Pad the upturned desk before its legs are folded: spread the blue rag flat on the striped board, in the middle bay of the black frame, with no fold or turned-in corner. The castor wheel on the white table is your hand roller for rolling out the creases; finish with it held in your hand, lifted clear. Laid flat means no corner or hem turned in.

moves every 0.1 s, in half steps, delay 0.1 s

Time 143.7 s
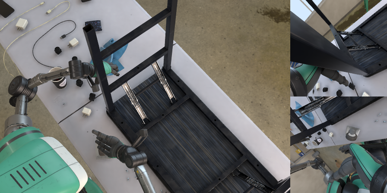C565 R448829364417489555495599512096t515488623i521606624m504606625r487607622l472604602e515809254 L454840428500600500420500440096t515512623i521394624m504394625r488393622l472396602e364839419

R493524512422564609500e500500487
R505542507420562602500e499502489
R513556500422558594500e500502487
R516566492425556583500
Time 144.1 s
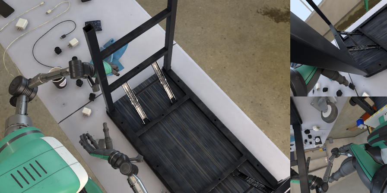C565 R448833369469484594422560485096t515488623i521606624m504606625r487607622l472604602e515809252 L454840429500600500420500440096t515512623i521394624m504394625r488393622l472396602e364839419

R515568487431552573500
R512566481439544562500
R507560478448538551500
R507548478459532539500
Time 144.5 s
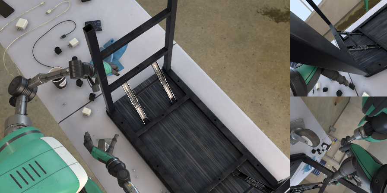C565 R452849366505529596400504504096t515488623i521606624m504606625r487607622l472604602e515809250 L454840429500600500420500440096t515512623i521394624m504394625r488393622l472396602e364839419

R504534482471522528500
R501520488482512516500
R499508494
R498502499497502500500
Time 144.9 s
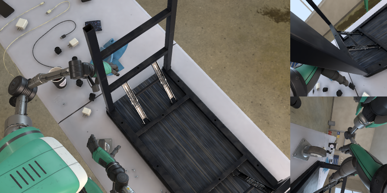C565 R453858362512552585404485522096t515488623i521606624m504606625r487607622l472604602e514809249 L454840428500600500420500440096t515512623i521394624m504394625r488393622l472396602e364839419

hold
hold
R500500500501498498500t500501501i500499501m500498500r500498500l500499501 L483498512500502500500
R497500500502496497500t500507501i500493501m500493500r500493500l500495503 L463498527500504500500
